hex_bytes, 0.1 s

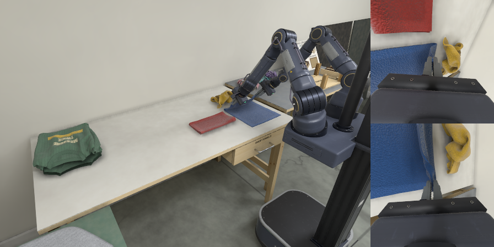R 504 690 1574, -60 74 30, -43 -62 66, 5. L 308 678 1435, -25 78 57, -43 -62 66, 3. Base. Camera 1589, -1 50 87, 100 3 0

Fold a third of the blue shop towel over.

7EF7B48187CA7FF7E8FFF80979C81D7B17F6811FFF800800800
